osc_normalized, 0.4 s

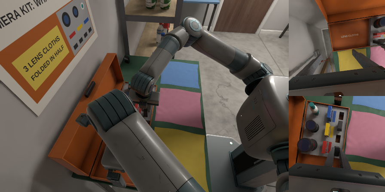R 612 -17 872, 0 -25 -97, -100 0 0, 19. L 622 284 1019, 0 0 -100, 0 -100 0, 128. Base. Camera 535 423 1503, 12 -64 -76, -99 -16 -2

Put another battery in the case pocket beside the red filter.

[0.001, -0.005, -0.064, 0.000, 0.000, 0.000, 0.74, 0.000, 0.000, 0.000, 0.000, 0.000, 0.000, -1.00, 0.000, 0.000, 0.000]
